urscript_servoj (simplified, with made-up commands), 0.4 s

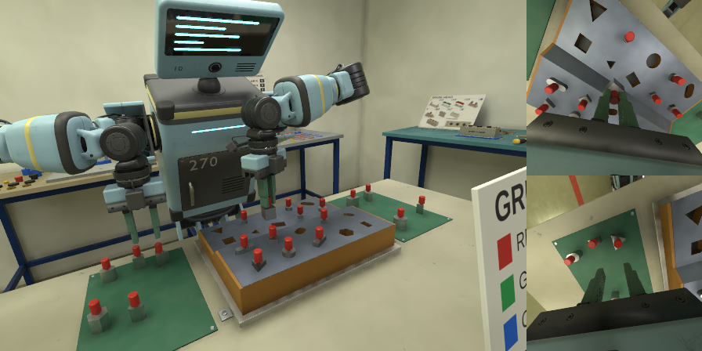R joints 130 65 -102 136 -85 86 -103, 356 -261 102, 0 0 -100, 11 99 0, 34. L joints 133 16 -101 106 -74 80 -70, 416 17 132, 0 1 -100, -39 92 1, 15. Torso joints 421. Base. Camera 945 -258 378, -85 43 -29, 47 88 -7
right: servoj([2.2666, 1.1290, -1.7870, 2.3730, -1.4841, 1.5030, -1.7995])
right: rq_move(176)
left: servoj([2.3285, 0.2798, -1.7687, 1.8580, -1.3002, 1.4007, -1.2224])
left: rq_move(219)
set_torso([0.421])
set_base([0.000, 0.000, 0.0000])

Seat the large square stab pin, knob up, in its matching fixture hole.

right: servoj([2.2555, 1.4213, -1.8117, 2.4164, -1.5466, 1.5483, -1.9642])
left: servoj([2.3137, 0.0313, -1.7708, 1.7161, -1.2914, 1.3567, -1.0315])
left: rq_move(229)
set_torso([0.420])
set_base([0.000, 0.000, 0.0001])
